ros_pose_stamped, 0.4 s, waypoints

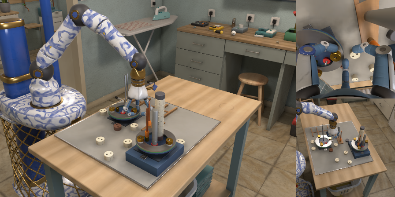R 511 168 890, -1 -1 -100, 64 -76 0, 38, tips 0 -29 134, 22 13 132, -23 13 132. Base. Camera 1227 -718 1538, -53 72 -45, 80 60 1
pose: {position: {x: 0.5115, y: 0.1681, z: 0.8903}, orientation: {x: 0.939, y: 0.343, z: -0.005, w: 0.004}}
gripper: {position: 0.0381}
thumb: {thumb_x: 0.0000, thumb_y: -0.0293, thumb_z: 0.1338}
index: {index_x: 0.0222, index_y: 0.0128, index_z: 0.1325}
middle: {middle_x: -0.0230, middle_y: 0.0129, middle_z: 0.1325}
base: {forward: 0.0000, left: 0.0000, turn_left: 0.000}

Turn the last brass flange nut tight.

pose: {position: {x: 0.4943, y: 0.1836, z: 0.8903}, orientation: {x: 0.939, y: 0.343, z: -0.005, w: 0.001}}
gripper: {position: 0.0354}
thumb: {thumb_x: 0.0000, thumb_y: -0.0255, thumb_z: 0.1328}
index: {index_x: 0.0224, index_y: 0.0130, index_z: 0.1326}
middle: {middle_x: -0.0230, middle_y: 0.0130, middle_z: 0.1324}
base: {forward: 0.0002, left: -0.0002, turn_left: -0.001}
